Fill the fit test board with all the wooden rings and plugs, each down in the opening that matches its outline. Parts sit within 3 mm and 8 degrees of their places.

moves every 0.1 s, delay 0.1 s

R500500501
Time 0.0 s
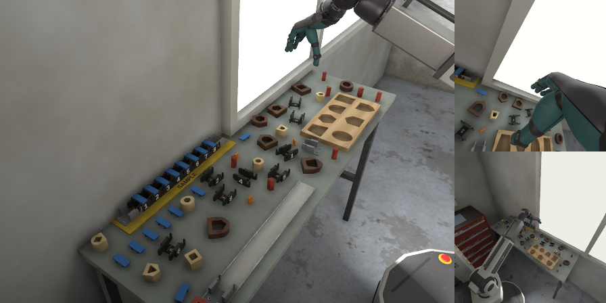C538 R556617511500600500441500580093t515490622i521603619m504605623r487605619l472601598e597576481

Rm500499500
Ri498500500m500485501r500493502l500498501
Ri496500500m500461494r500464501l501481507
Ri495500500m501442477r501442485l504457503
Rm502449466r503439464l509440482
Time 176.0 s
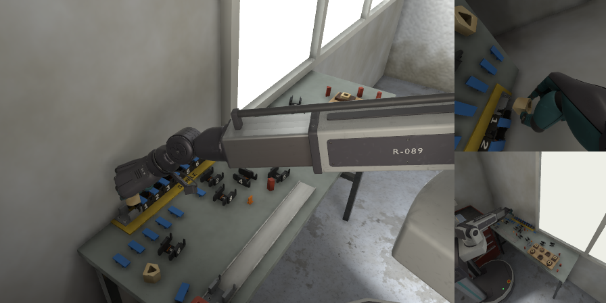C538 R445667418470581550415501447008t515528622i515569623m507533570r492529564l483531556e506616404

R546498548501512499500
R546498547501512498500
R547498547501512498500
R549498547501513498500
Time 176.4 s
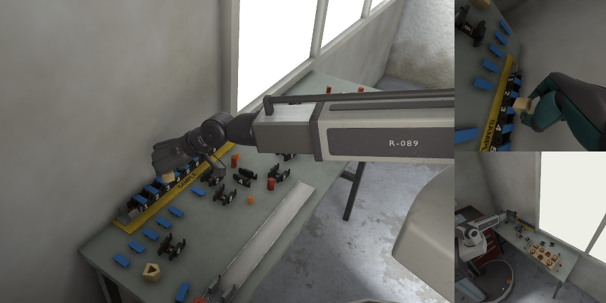C538 R464666438480581555407502462008t515528622i515569623m507533570r492529564l483531556e522615415

R550499545501513498500
R550499544501512498500
R550499544501512499500
R552500543501513499500
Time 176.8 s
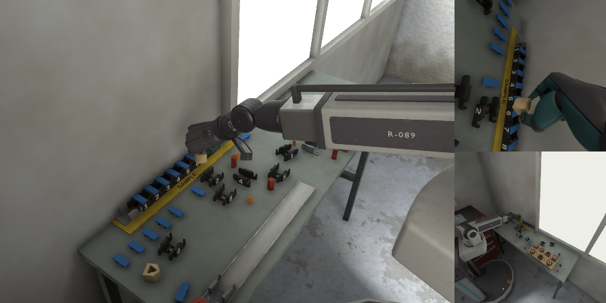C538 R486665457491581558402505479008t515528622i515569623m507533570r492529564l483531556e537613425

R553500542501513498500
R553500541501512498500
R553501541501512498500
R554501540500512498500
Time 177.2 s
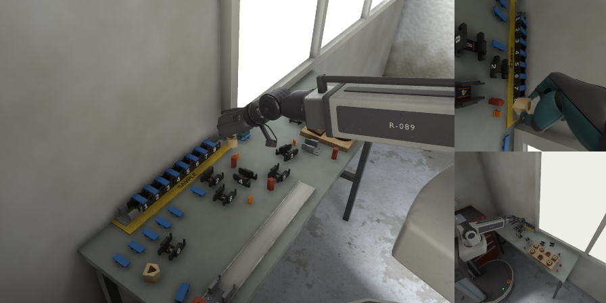C538 R508665474503581559400506497008t515528622i515569623m507533570r492529564l483531556e553612434

R555501539500513498500
R556501537500513498500t503519494
R556502536500512498500
R556502536501512498500
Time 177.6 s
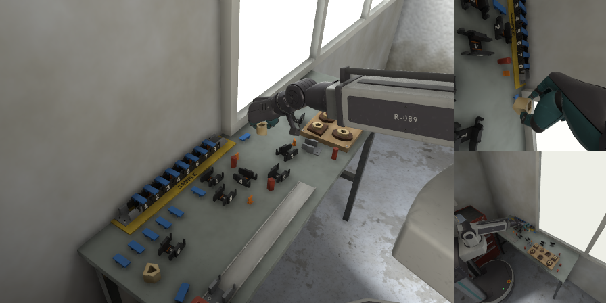C538 R531665490515581557401508515008t515528622i515569623m507533570r492529564l483531556e567612443

R557502535501513498500
R558503534500513498500
R559503533500512498500
R559503532500512498500
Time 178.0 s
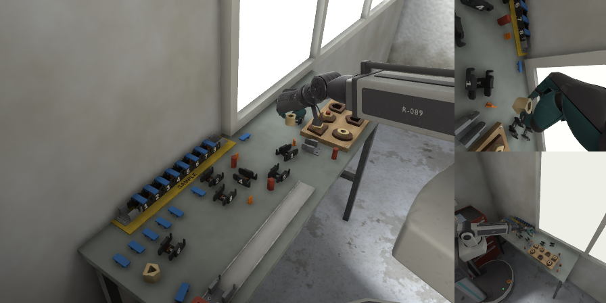C538 R556666505526580553406509532008t516527622i515569623m507533570r492529564l483531556e582612451

R559503531500512498500
R559503530500512498500
R559504529500513498500
R560504528500513498500
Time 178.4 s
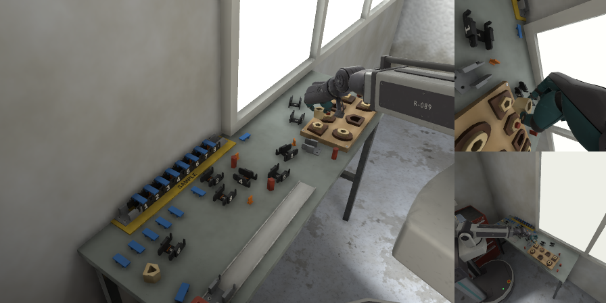C538 R581667517536580548412511547008t516527622i515569623m507533570r492529564l483531556e597613460

R557504526500511498500
R549504522500510498500
R540506518500508498500
R530510514500506498500
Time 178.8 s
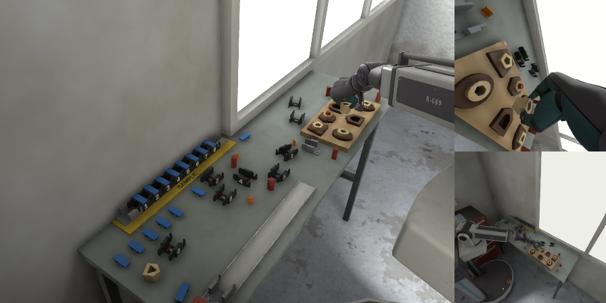C538 R605668527544580541422512561008t516527622i515569623m507533570r492529564l483531556e611615469

R521514510500504499500
R511516505500503499500
R505515502
hold
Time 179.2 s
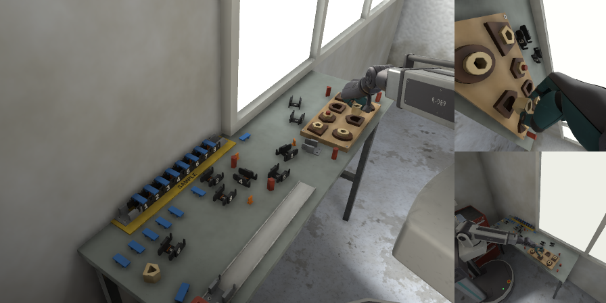C538 R615674531548579537426513566008t516527622i515569623m507533570r492529564l483531556e616619473

R500503501
hold
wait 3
R499500500
R498500500
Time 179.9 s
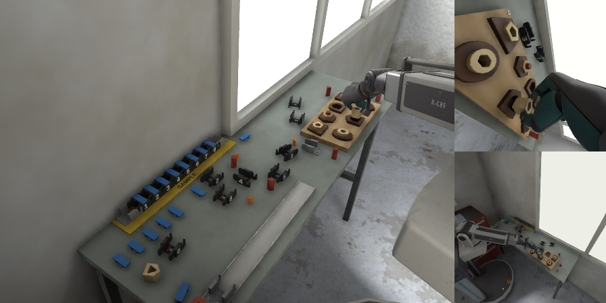C538 R615676531548579537426514566008t516527622i515569623m507533570r492529564l483531556e616621473

hold
hold
R500504500499497500500
R501508499499495500500t502518494i502483496
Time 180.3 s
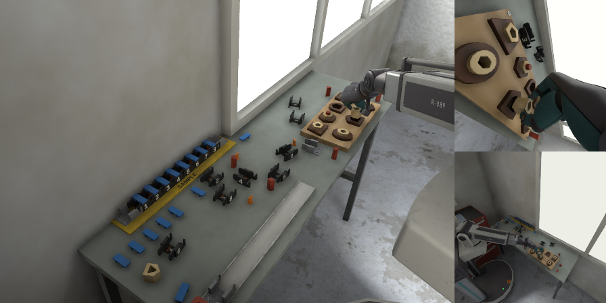C538 R615676531548579537426514566008t516527622i515569623m507533570r492529564l483531556e616621473

R501507499500496501500t502516495i502484497
R500504500t501516495i501485497
R498502502t501520493i502482496
R497502502t502521493i503481496
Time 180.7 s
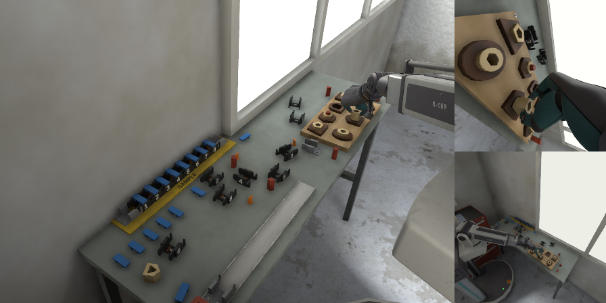C538 R615678531546580540423513562009t516527622i515569623m507533570r492529564l483531556e618623473

R498502501502500504500
R501502499505500507500t502519493
R502504498506500508500
R503506499505500506500
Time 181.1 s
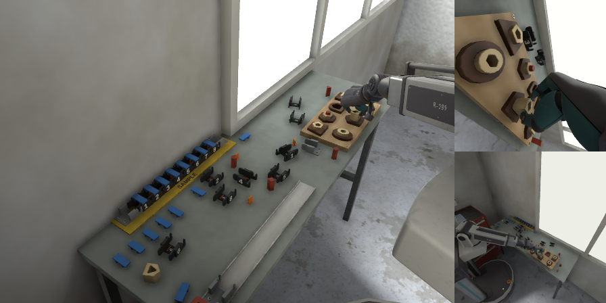C538 R615679531542581542422507563008t515527622i516569623m507533570r492529564l483531556e619624472

R502507500
R500507500501500501500
R500505500500500501500
hold
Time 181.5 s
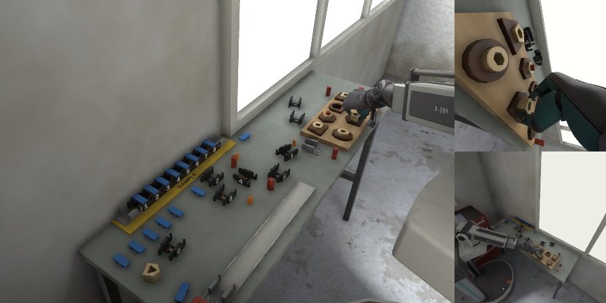C538 R616681530537581546422500563008t515528622i516569623m507533570r492529564l483531556e622628470

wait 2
Rt502510497i501490498r500500499
R499499501t499500500i500501500r500500499
Rt500499500r499500500
Rr499500500
